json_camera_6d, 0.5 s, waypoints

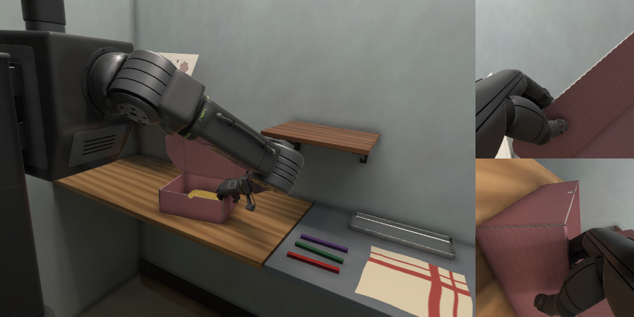R -34 147 1089, -3 53 85, -96 -25 12, 32, tips 13 17 104, 18 61 105, 3 62 105, -11 62 102, -23 63 92. L -157 -140 1115, 33 47 82, -38 86 -34, 0, tips 13 -36 103, 18 -48 106, 4 -45 105, -10 -43 102, -23 -44 92. Base. Camera 528, 7 -95 -29
{"right": {"position": [-0.034, 0.147, 1.089], "rotation": [-0.271, 0.813, -0.515, -0.962, -0.248, 0.115], "gripper": 0.032, "thumb": [0.013, 0.017, 0.104], "index": [0.018, 0.061, 0.105], "middle": [0.003, 0.062, 0.105], "ring": [-0.011, 0.062, 0.102], "little": [-0.023, 0.063, 0.092]}, "left": {"position": [-0.157, -0.140, 1.115], "rotation": [0.864, 0.201, -0.461, -0.382, 0.859, -0.340], "gripper": 0.000, "thumb": [0.013, -0.036, 0.103], "index": [0.018, -0.048, 0.106], "middle": [0.004, -0.045, 0.105], "ring": [-0.010, -0.043, 0.102], "little": [-0.023, -0.044, 0.092]}, "base": [0.000, 0.000, 0.000]}

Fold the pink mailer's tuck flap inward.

{"right": {"position": [-0.034, 0.147, 1.092], "rotation": [-0.271, 0.813, -0.515, -0.962, -0.248, 0.115], "gripper": 0.022, "thumb": [0.013, 0.022, 0.104], "index": [0.018, 0.057, 0.105], "middle": [0.003, 0.056, 0.105], "ring": [-0.011, 0.056, 0.102], "little": [-0.024, 0.059, 0.092]}, "left": {"position": [-0.158, -0.135, 1.119], "rotation": [0.866, 0.202, -0.457, -0.382, 0.857, -0.346], "gripper": 0.000, "thumb": [0.011, -0.046, 0.099], "index": [0.017, -0.033, 0.100], "middle": [0.004, -0.038, 0.101], "ring": [-0.010, -0.041, 0.101], "little": [-0.022, -0.042, 0.091]}, "base": [0.000, 0.000, 0.000]}
